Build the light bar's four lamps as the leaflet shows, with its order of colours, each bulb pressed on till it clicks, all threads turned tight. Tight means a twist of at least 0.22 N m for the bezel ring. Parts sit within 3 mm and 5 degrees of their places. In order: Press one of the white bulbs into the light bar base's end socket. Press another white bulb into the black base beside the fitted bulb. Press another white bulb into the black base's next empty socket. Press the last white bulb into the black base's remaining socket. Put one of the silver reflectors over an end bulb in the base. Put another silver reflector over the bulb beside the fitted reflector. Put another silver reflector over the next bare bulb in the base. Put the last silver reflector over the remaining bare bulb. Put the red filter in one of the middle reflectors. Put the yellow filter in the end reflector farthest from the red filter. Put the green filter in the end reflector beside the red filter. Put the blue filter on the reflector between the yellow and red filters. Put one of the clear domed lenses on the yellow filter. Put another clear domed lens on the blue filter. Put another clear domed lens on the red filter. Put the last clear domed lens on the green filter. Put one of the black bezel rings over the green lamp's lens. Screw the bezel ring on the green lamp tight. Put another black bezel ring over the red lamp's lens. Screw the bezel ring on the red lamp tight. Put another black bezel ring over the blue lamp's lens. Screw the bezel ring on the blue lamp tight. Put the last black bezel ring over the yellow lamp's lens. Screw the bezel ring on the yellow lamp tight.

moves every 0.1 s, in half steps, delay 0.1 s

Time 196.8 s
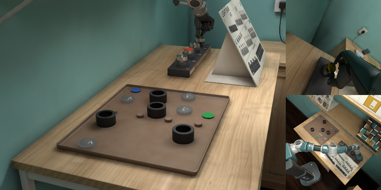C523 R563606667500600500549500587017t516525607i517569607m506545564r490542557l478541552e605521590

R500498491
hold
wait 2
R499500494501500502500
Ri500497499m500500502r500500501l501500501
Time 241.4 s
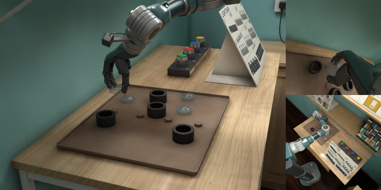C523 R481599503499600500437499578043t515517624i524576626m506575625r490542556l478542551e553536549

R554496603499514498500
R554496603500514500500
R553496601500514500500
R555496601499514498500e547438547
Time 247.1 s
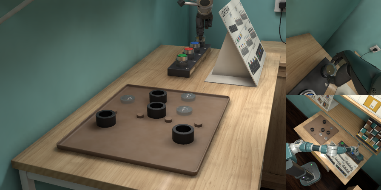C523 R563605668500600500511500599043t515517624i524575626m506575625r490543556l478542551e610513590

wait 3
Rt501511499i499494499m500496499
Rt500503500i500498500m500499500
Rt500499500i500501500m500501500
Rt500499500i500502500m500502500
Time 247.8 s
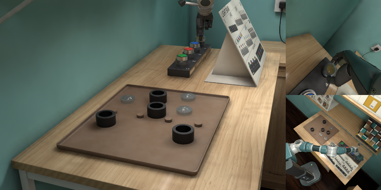C523 R563605668500600500511500599046t515515624i524576626m506576626r490543556l478542551e610513590

Rt500499500i500502500m500502500
Rt500498500i500502500m500503500
Rt500494500i500507500m500507500r500499502l500499501
Rt500495500r500499504l501498503
Rt500497500i500504500r500498507l501498506
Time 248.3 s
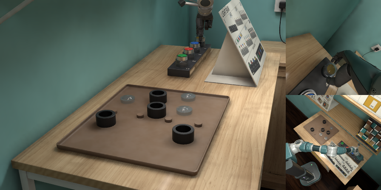C523 R563605668500600500511500599057t515510624i524583626m506582626r490542558l478541552e610513590

Rr500499506l500500504
Rl500499502
Rr500500502l500500502
Rr500500502
Rr500500502
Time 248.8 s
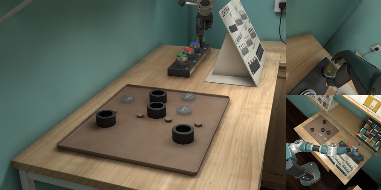C523 R563605668500600500511500599059t515510624i524584626m506584626r490540565l478540558e610513590

Rr500500502l500500501
R500494496
R499476494
R496458486500498500500l501500501
R488450462500492500500
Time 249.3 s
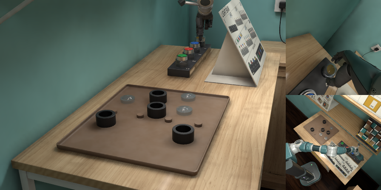C523 R562602667500600500511500599059t515510624i524584626m506584626r490540566l478540559e611509589

R474454435500486500500l501499501
R464464411500484500500e486436478
R457476401500484500500
R455488395500484500500
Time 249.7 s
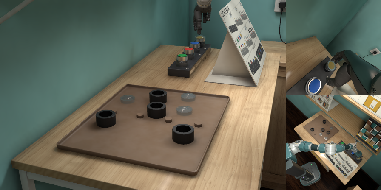C523 R557594654500600501502499600059t515510624i524584626m506584626r490540566l479539560e609495584

R455494395498484501500
R455496395498484501500
R455496395500484500500
R456498395500484500500
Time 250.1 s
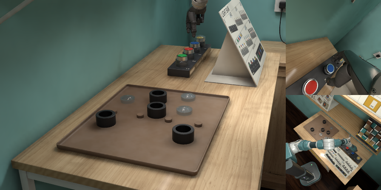C523 R547593632500600500490500600059t515510624i524584626m506584626r490540566l479539560e605487580

R457500392498482501500
R458500394498482501500
R460498393500484500500
R462498392500484500500e475504493
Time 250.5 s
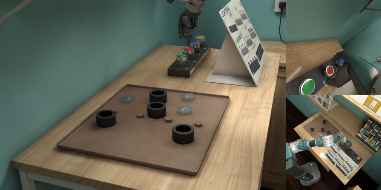C523 R538593611500600500478500598059t515510624i524584626m506584626r490540566l479539560e601484577

R464500391500484500500e477508497
R466500391498484501500
R471500388498484501500
R480498389500484500500
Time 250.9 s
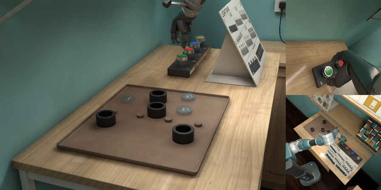C523 R531593588500600500467500594059t515510624i524584626m506584626r490540566l479539560e597485576

R488500387500484500500
R494500387500484500500
R498502385500482500500
R499504387500484500500
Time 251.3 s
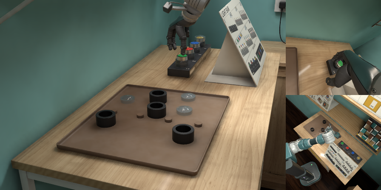C523 R528593565500600500457500590059t515510624i524584626m506584626r490540566l479539560e590488574

R501508386498484501500
R501510386498484501500
R502514388500484500500
R500518389500484500500
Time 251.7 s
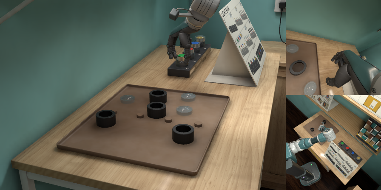C523 R528595542500600500446500584059t515510624i524584626m506584626r490540566l479539560e580496571

R500524389500482500500
R501532393500484500500
R502544399498484501500
R500558410498484501500
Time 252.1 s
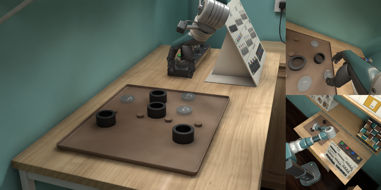C523 R528601519500600500437500577059t515510624i524584626m506584626r490540566l479539560e566512565

R501566428500484500500
R502562455500488500500
R503548481500490500500
R505526496
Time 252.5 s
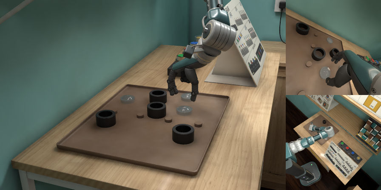C523 R528614506500600500429500571059t515510624i524584626m506584626r490540566l479539560e559525559

R504508498
hold
hold
hold
hold
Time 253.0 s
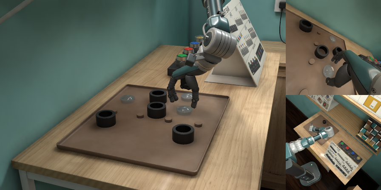C523 R528616506500600500428500570059t515510624i524584626m506584626r490540566l479539560e559526559

R503498503
hold
R503498503
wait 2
R504500500
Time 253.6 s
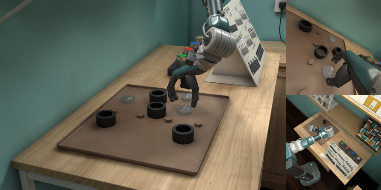C523 R528616507500600500428500570059t515510624i524584626m506584626r490540566l479539560e559525559

R506508499
R508516499
R506522498
R502524499
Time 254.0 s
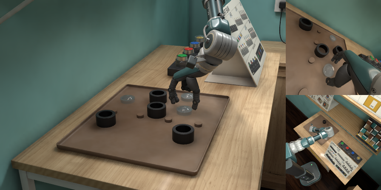C523 R529619507501600500428500570059t515510624i524584626m506584626r490540566l479539560e558527558

R502522499
R502518499
hold
hold
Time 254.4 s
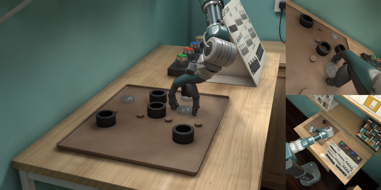C523 R529622506500600500428500570059t515510624i524584626m506583625r490540566l479539560e558529557

Rt500501500
hold
Rt500503500i499498500m500497500
Rt500505500i499496500m500495500
Rt500505500i500496500
Rt500505500i500495500m500495500
Rt500505500i500495500m500495500
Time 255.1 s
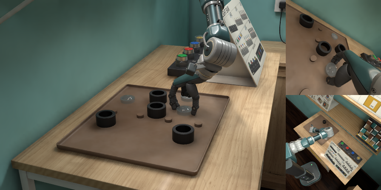C523 R529622506500600500428500570051t515513624i524579626m506579626r490540566l479539560e558529557

Ri500494500m500495500
Rt500504500i500494500m500495500
Rt501500500i500493500m500495500
Rt500502500i500497499m500499499
Rt501509499i499495499m500497499r500500498l500500499
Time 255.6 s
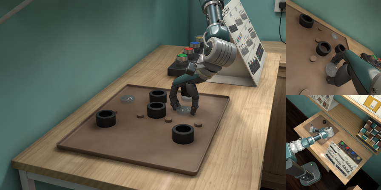C523 R528622507500600500428500570045t515513624i524574626m506573626r490540566l479539560e558529557

Rt501515498i499494498m500496498r500500497l500500497
Rt501517498i499493499m500494499l501500497
Ri499492499r500500497
Rm500494499r500500497l501501497
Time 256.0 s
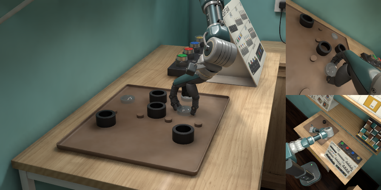C523 R529622506501600500428500570043t515515624i524574626m506573625r490540563l479539557e558529557

hold
Rr500500497l500500498
Rm500494498r500500497l500500498
R503498501
R502482504501504502500
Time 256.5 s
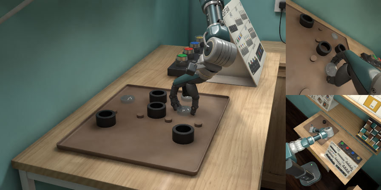C523 R529622506501600500428500570043t515515624i523574626m506573625r490540559l479540553e558529557

R501462508501510502500r500501498l500501498
R501440523498514501500
R502430545498518501500
R500432570500520500500r499501499l500501499
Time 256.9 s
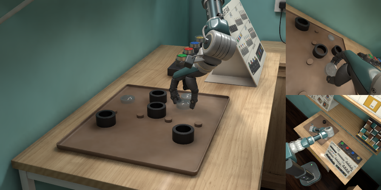C523 R528614510500600500433500575043t515516624i523574626m506573625r490541557l479541551e561520561

R498442586500522500500e550420539
R497454597500520500500
R497466604500520500500r500502499
R496474606502520499500
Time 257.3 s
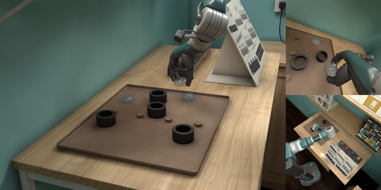C523 R527603528499600500445500584043t515516624i523574626m506573625r490542556l478541551e572504568

R496480606502522499500
R496486606500522500500
R495488609500520500500
R495490609500520500500
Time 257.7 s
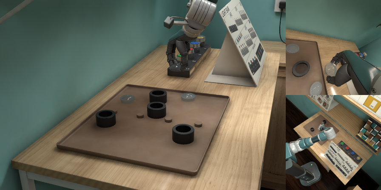C523 R526599551500600500459500591043t515516624i523574626m506573625r490543556l478542550e581493571

R497494608500522500500
R500496607502522499500
R507496606502520499500
R520498602500520500500
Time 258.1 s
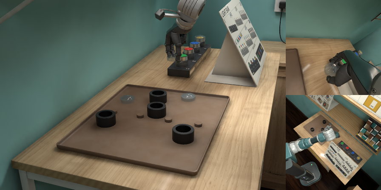C523 R525598574500600500473500596043t515516624i523574626m506573625r490543556l478542550e586489572

R535498600500520500500
R543498599502520499500e524496511
R545498598502520499500
R547500597500522500500
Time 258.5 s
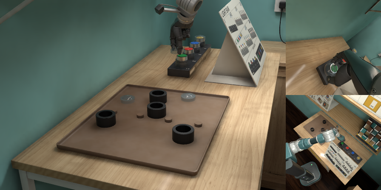C523 R532598595500600500487500599043t515516624i523574626m506573625r490543556l478542550e592487574

R547500597500522500500
R547498597502520499500t500516497i500492498
R546498596502520499500
R546500596500520500500
